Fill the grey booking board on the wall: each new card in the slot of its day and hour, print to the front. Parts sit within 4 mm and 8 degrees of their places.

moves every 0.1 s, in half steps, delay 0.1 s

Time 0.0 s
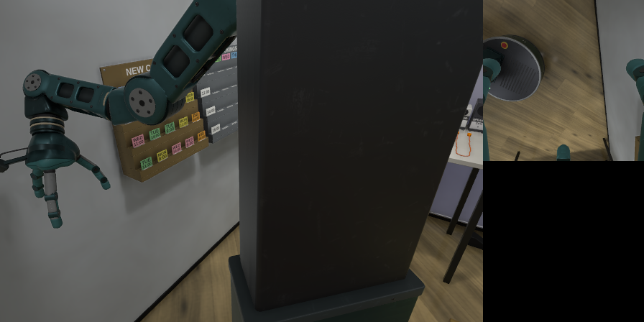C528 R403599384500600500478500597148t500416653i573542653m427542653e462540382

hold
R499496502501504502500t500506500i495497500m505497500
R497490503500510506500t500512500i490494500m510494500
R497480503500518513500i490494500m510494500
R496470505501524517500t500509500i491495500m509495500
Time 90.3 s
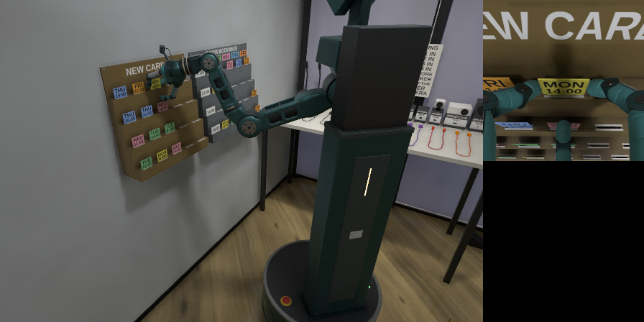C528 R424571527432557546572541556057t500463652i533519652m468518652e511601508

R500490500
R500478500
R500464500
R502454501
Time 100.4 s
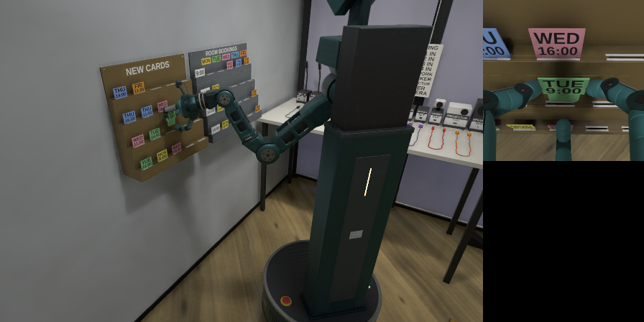C528 R438599521432557546572541556055t500463652i532519652m470517652e528627503

R554462564
R554460578
R551458583
R548458587
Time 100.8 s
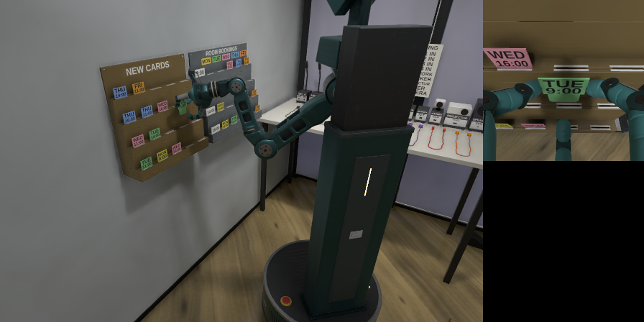C528 R448591534432557546572541556055t500463652i532519652m470517652e528626511

R546458586
R545456588
R545458588
R547458589
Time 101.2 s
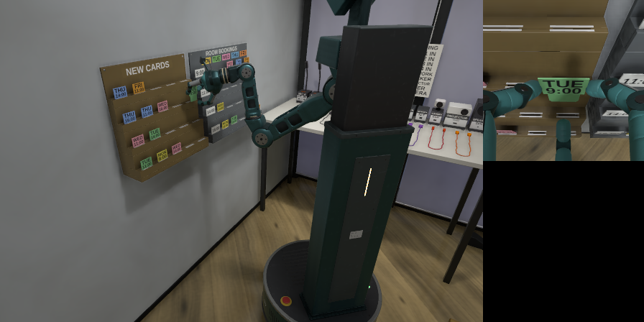C528 R458582552432557546572541556055t500463652i532519652m470517652e527621526

R545458588
R545456588
R546458586
R548458587
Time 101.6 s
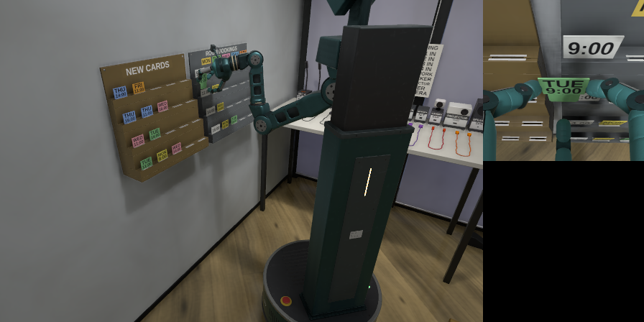C528 R467573570432557546572541556055t500463652i532519652m470517652e530613543

R545458588
R545456588
R543458590
R540458593
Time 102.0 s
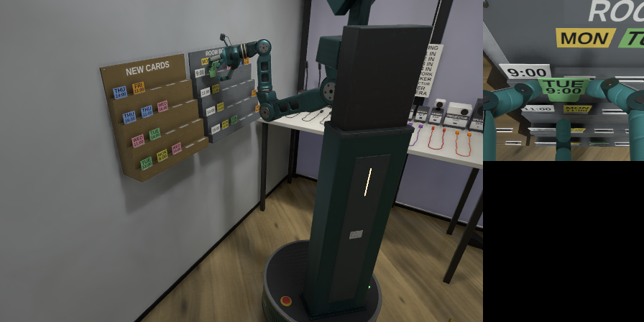C528 R476565588432557546572541556055t500463652i532519652m470517652e538604558

R534464591
R526472583
R515486565
R506498545
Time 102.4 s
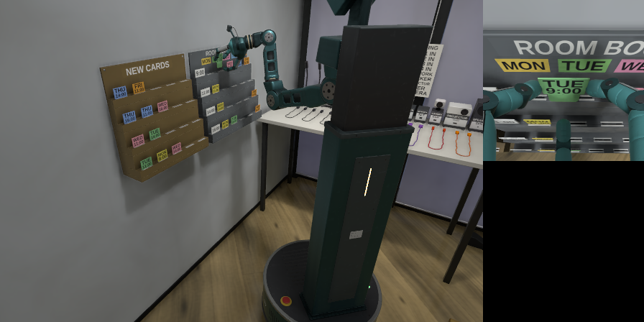C528 R482558606432557546572541556055t500463652i532519652m470517652e546595570

R502506530
R499508516
hold
R499504502
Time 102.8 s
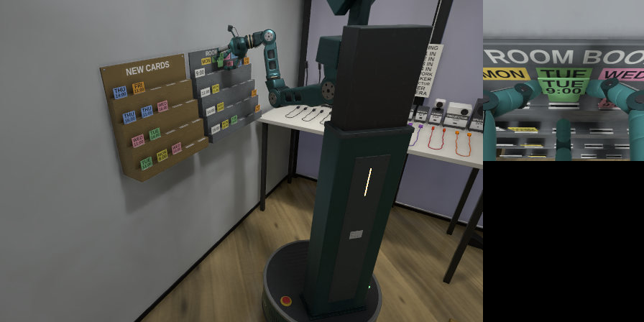C528 R483559612432557546572541556055t500463652i532519652m470517652e549593572

hold
R500502500
hold
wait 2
R501512498
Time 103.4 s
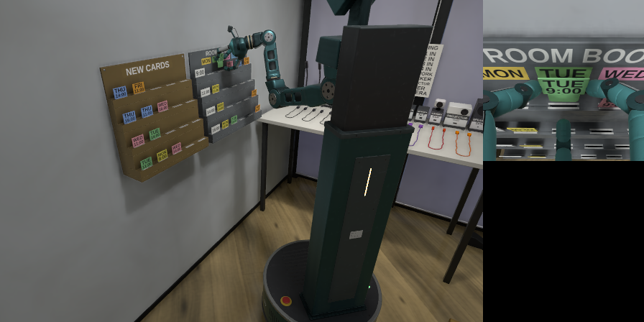C528 R482559612432557546572541556055t500463652i532519652m470517652e549594572

R501526498
R501530498
R500526500
R500526500
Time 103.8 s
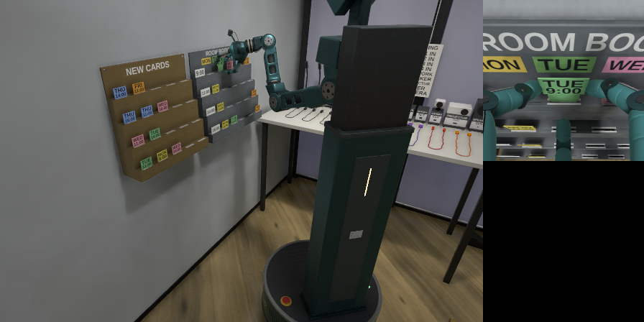C528 R483564612432557546572541556055t500463652i532519652m470517652e549597571

R500528500
R500526500
R500524500
hold
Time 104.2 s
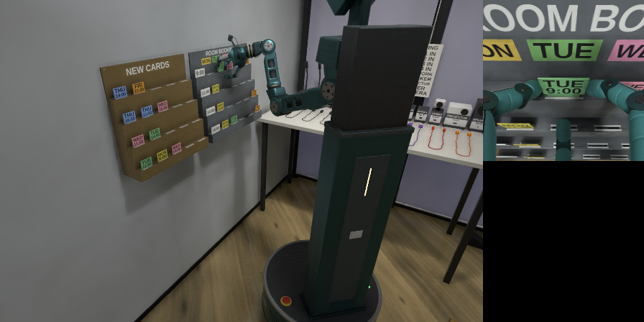C528 R483570612432557546572541556055t500463652i532519652m470517652e550602569

R502506501
hold
hold
R500500500i498499500
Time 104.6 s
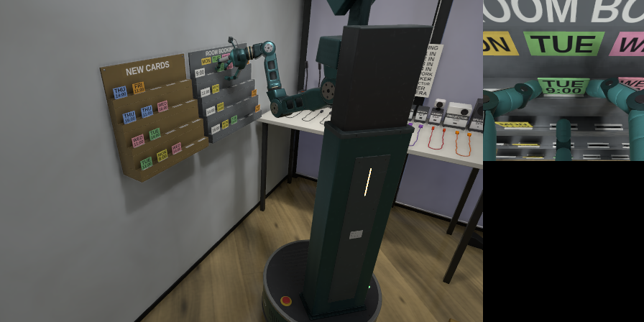C528 R483571612432557546572541556055t500463652i532519652m470517652e551603569

R501498498t500501500i499500500
R509496492t500499500i501500500m499500500
R518494487t500498500i501501500m499501500
R526494476t500497500i502501500m498501500
R523494465t500495500i504502500m494503500
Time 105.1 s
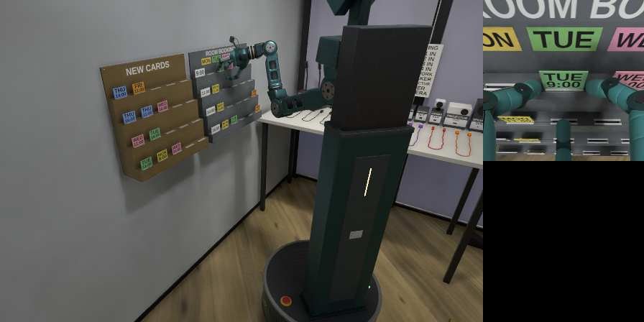C528 R485570610432557546572541556057t500462652i533519652m470517652e551604569

R505500445
R483510430m495503500
R461520418
R448522408
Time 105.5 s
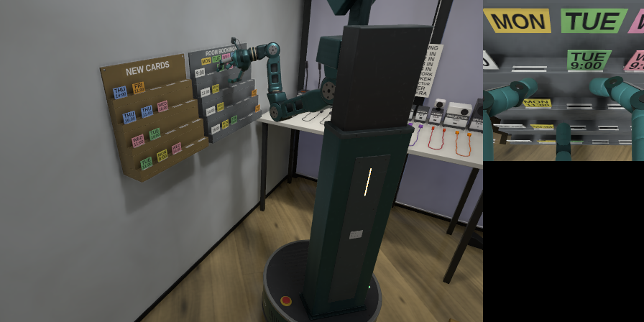C528 R485571598432557546572541556067t500458652i536521652m464521652e550607566

R443524404m499500501
R443524404
R442524406
R442524406
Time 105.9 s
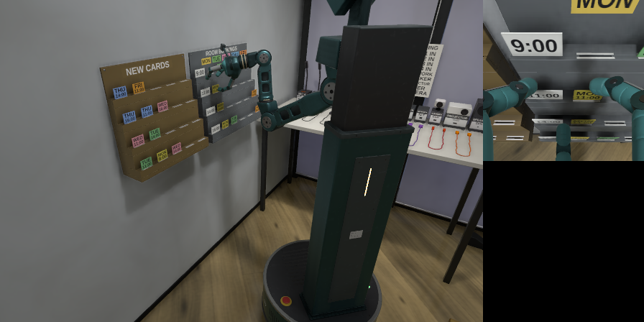C528 R474576579432557546572541556068t500458652i536521652m463521653e539613553

R443524404
R443524404
R443524404
R443524404
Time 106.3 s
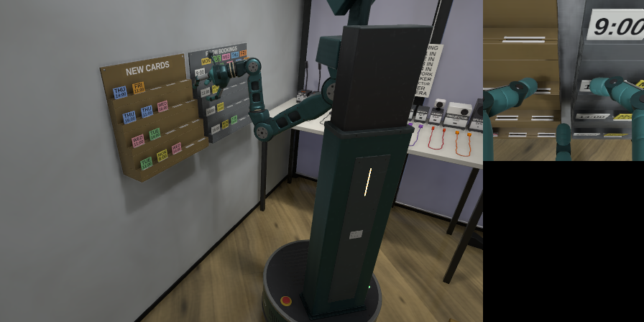C528 R462581559432557546572541556068t500458652i536521652m463521653e530618536

R443524404
R442524406
R442524406
R444524407
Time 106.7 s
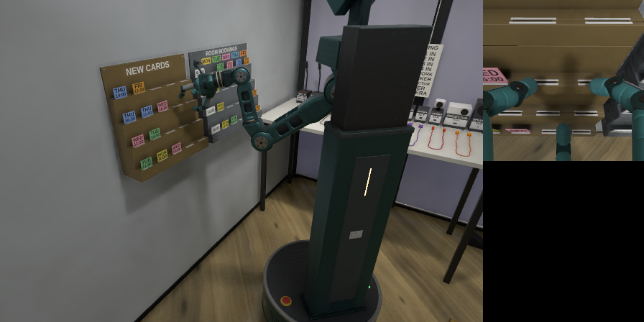C528 R450586539432557546572541556068t500458652i536521652m463521653e526621519

R445520415
R448514429
R451512453
R455512474
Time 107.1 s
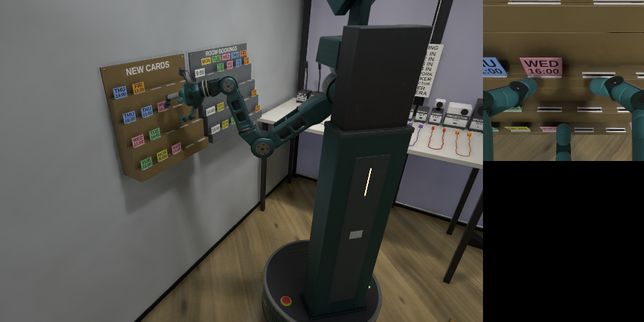C528 R439590523432557546572541556068t500458652i536521652m463521653e524622506

R461510497
R468508509
R477504514
R484502512
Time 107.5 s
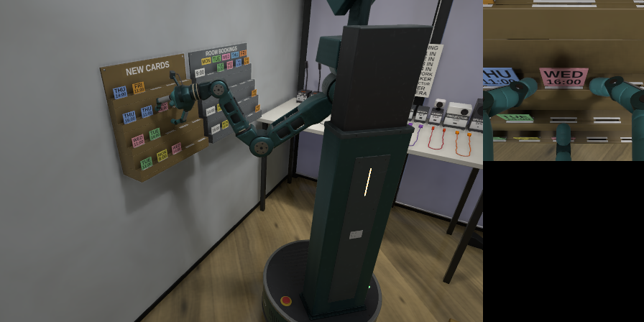C528 R431592522432557546572541556068t500458652i536521652m463521653e522620504

R491500508
hold
hold
R500500500
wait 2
Rt500505500i496498500m505497500
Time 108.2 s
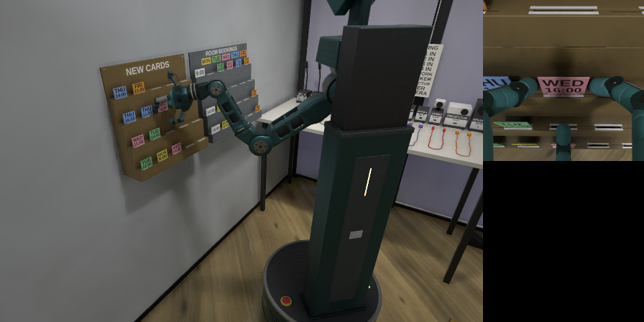C528 R430592523432557546572541556068t500458652i536521652m463521653e522619505

R500500500
Rt500505500i496498500
Rt500504500i496498500m504498500
Rm504498499
hold
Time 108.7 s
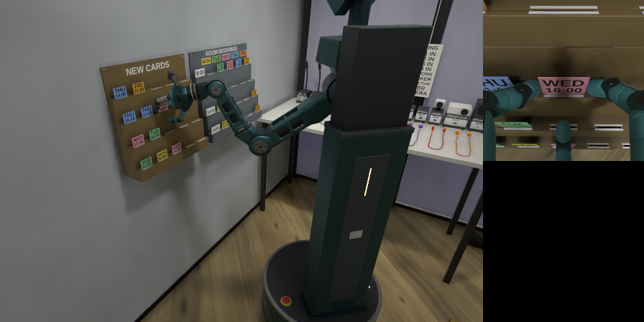C528 R430592523432557546572541556058t500463652i533519652m468518653e522619505

R500496500t500503499i496498499m503498499
R500490500
R500478500
R500464500
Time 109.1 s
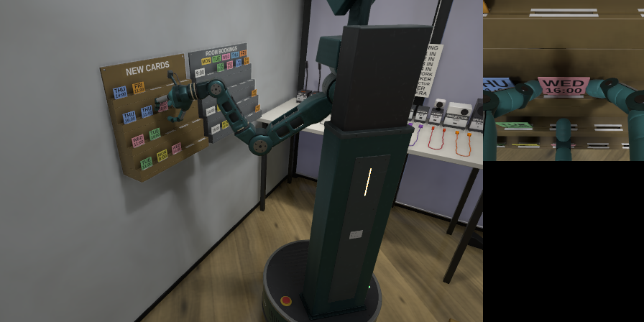C528 R430591523432557546572541556054t500464652i532519652m472516652e521618505

R502454501
R504448499
R513454500
R524468503
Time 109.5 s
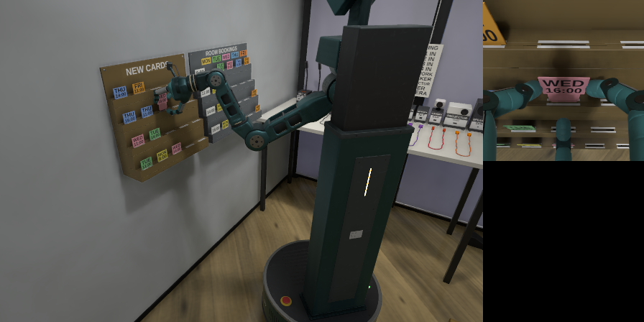C528 R430583523432557546572541556054t500464652i532518652m472516652e517613505

R541490518
R558510538
R571526558
R575534572
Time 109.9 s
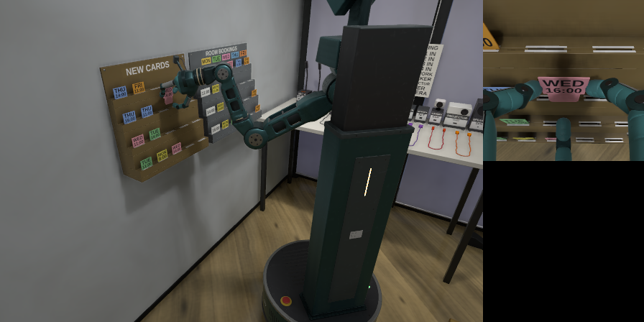C528 R438580527432557546572541556054t500464652i532518652m472516652e518614508

R575538580
R574540582
R572540581
R572538581
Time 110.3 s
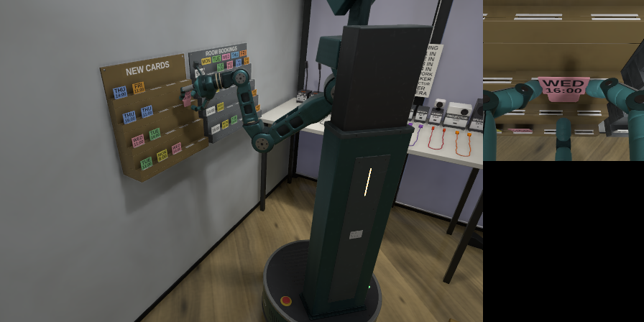C528 R453587543432557546572541556054t500464652i532518652m472516652e528623520

R572538583
R572540583
R570540583
R570540583
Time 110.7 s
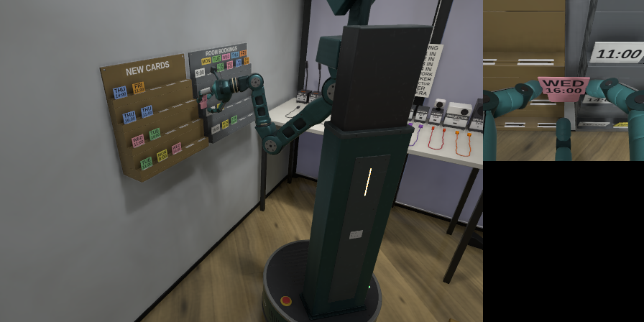C528 R467595560432557546572541556054t500464652i532518652m472516652e541631531

R570538581
R572538581
R572538583
R572540583
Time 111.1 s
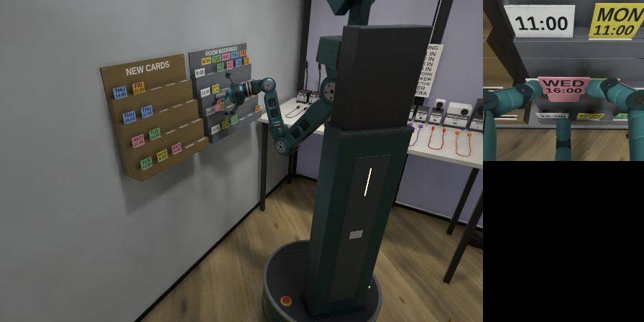C528 R482603577432557546572541556054t500464652i532518652m472516652e555636538

R570540583
R570540583
R567536584
R563536585
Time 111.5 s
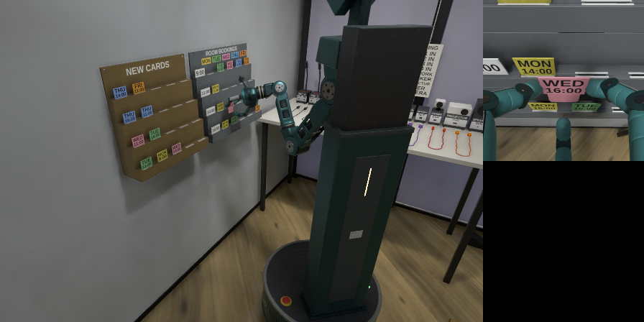C528 R496611594432557546572541556054t500464652i532518652m472516652e567639543

R551534582
R539532574
R526528560
R514526544
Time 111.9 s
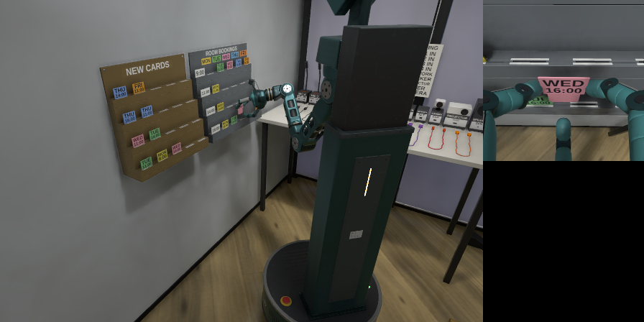C528 R507619611432557546572541556054t500464652i532518652m472516652e575637548

R507518527
R502512515
R500506506
R499504502
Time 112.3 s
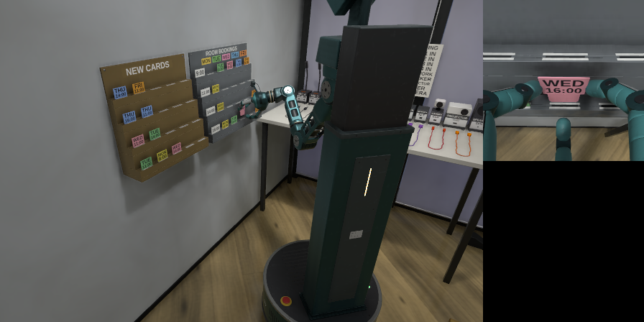C528 R509623617432557546572541556054t500464652i532518652m472516652e576636550

hold
hold
hold
R501514498
R501528498
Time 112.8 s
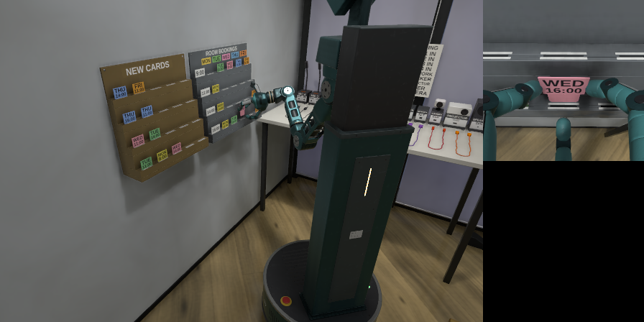C528 R509623618432557546572541556054t500464652i532518652m472516652e576637550

R500532500
R500526500
R500526500
R500528500
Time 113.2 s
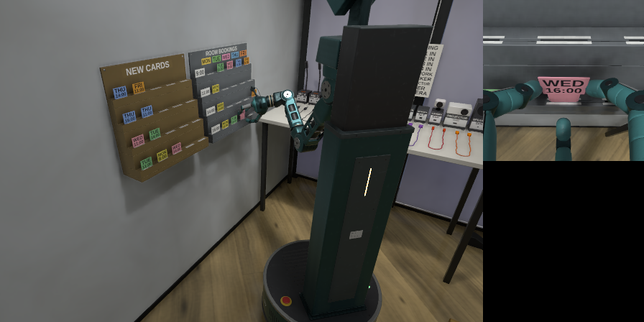C528 R509629617432557546572541556054t500464652i532518652m472516652e577638547

R500526500
R501522498
R500514500
hold
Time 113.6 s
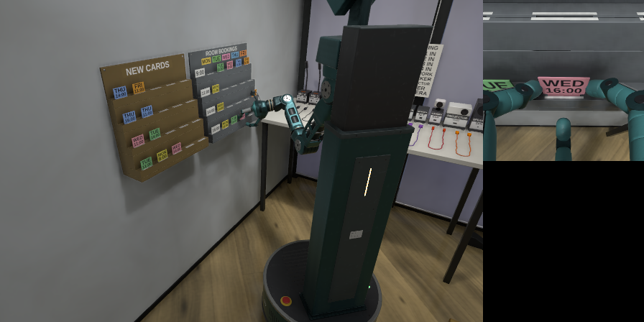C528 R509634617432557546572541556054t500464652i532518652m472516652e577640545

hold
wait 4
R498500501
hold
hold
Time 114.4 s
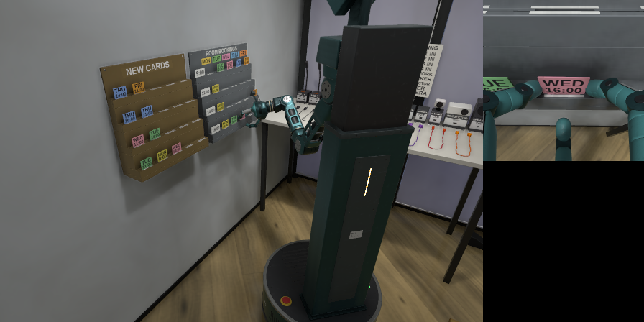C528 R509635617432557546572541556054t500464652i532518652m472516652e577640545

hold
R502500499t500501500i498499500
R503500497t500499500i499500500
R510498493i501501500m499501500
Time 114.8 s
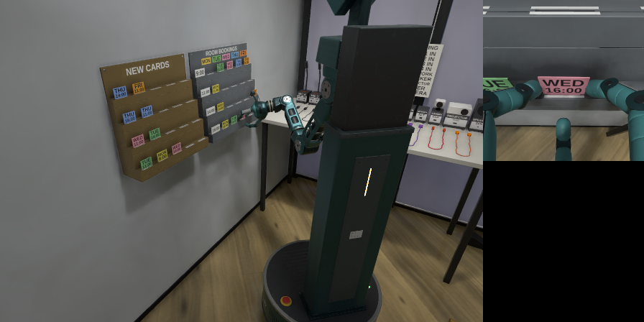C528 R509635617432557546572541556054t500464652i532519652m472516652e577640545

R518496489t500498500i502501500m498501500
R524494476t500498500i502501500m497502500
R521492462t500495500i504503500m493504500
R503496447i503502500m493504500
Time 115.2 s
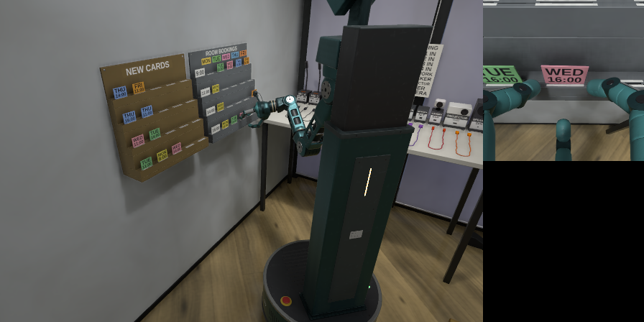C528 R513634614432557546572541556058t500461652i534519652m470517652e579641543

R482500434
R458502421
R445500415m499501501
R438500411
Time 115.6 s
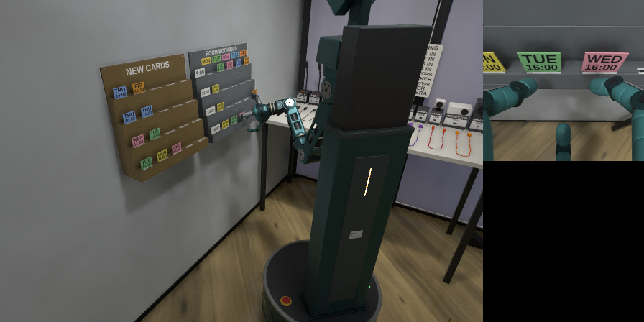C528 R508634600432557546572541556067t500458652i536521652m464521652e579646534

R438500411
R438500411
R440500414
R440500414
